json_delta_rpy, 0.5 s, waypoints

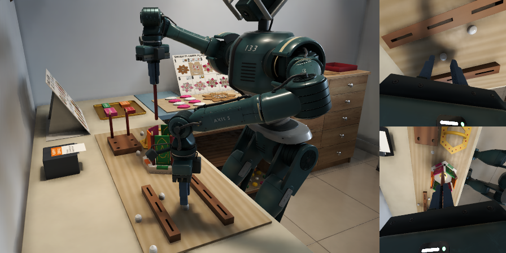R 435 -64 1088, 0 0 -100, -94 -33 0, 4. L 475 283 833, -1 0 -100, -51 -86 0, 38. Base. Camera 754 944 1294, -39 -86 -34, -91 41 -1

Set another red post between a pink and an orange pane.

{"right": {"position": {"x": -69.7, "y": 91.2, "z": -2.0}, "rotation": {"roll": 0.2, "pitch": 0.2, "yaw": 0.1}, "grip": 0.00}, "left": {"position": {"x": -0.1, "y": 0.2, "z": 0.2}}}
